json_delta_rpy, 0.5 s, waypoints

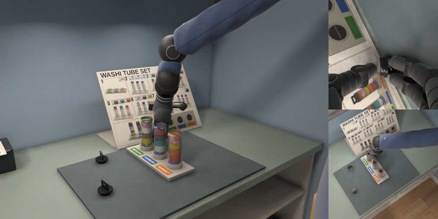R 979 -152 44, 48 -11 -87, -79 38 -49, 20, tips 0 -21 177, 15 21 178, -15 21 178. Base. Camera 80 304 442, 84 -45 -29, -47 -88 1

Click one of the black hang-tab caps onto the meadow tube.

{"arm": {"position": {"x": 0.3, "y": 0.6, "z": 0.8}, "rotation": {"roll": 0.0, "pitch": -0.1, "yaw": -0.3}, "grip": 0.00, "thumb": {"thumb_x": 0.0, "thumb_y": 5.5, "thumb_z": 0.1}, "index": {"index_x": 0.0, "index_y": -9.3, "index_z": 0.1}, "middle": {"middle_x": 0.0, "middle_y": -4.8, "middle_z": 0.1}}, "base": {"forward": -0.2, "left": 0.7, "turn_left": 0.0}}
